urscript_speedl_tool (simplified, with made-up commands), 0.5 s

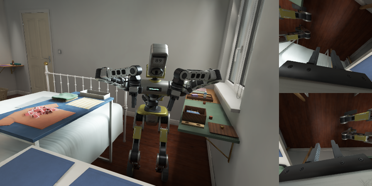R -16 315 902, 0 100 0, 13 -1 99, 37. L 198 313 875, -20 98 2, -12 0 -99, 37. Base. Camera 1287, 1 26 97, 100 -6 0

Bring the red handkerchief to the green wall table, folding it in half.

right: speedl(in_tool([0.000, 0.000, 0.000, 0.00, 0.00, 0.00]), a=5)
right: rq_move(170)
left: speedl(in_tool([0.000, 0.000, 0.000, 0.00, 0.00, 0.00]), a=5)
left: rq_move(169)
set_base([0.315, -0.049, -0.605])
